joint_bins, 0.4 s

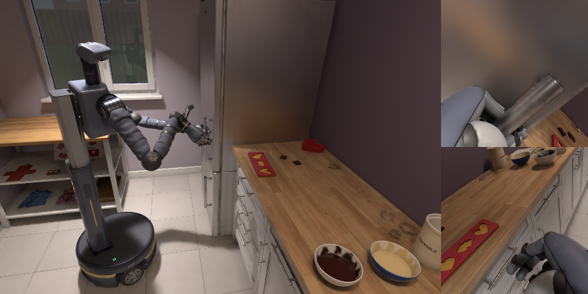R joints 10 52 -9 128 2 -106 138, 499 -448 145, 76 -11 -64, -21 -97 -9, 64, tips 16 -12 123, 21 68 125, 4 68 125, -12 50 119, -25 51 105. L joints 45 -9 -60 53 -41 -13 161, 657 -247 82, 23 -96 -14, -97 -23 0, 0, tips 15 -48 121, 22 -50 125, 5 -44 122, -11 -41 118, -27 -52 109. Torso joints 767. Base. Camera -293 -1495 764, 58 68 -45, 77 -64 2

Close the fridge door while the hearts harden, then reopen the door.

128 128 128 128 128 128 128 171 128 128 128 128 128 128 128 128 128 128 128 128 128 128 128 128 128 128 128 128 128 128 0 128 128 128 128 128 128 128 128 128 128 128 128 128 128 128 128 128 128 128
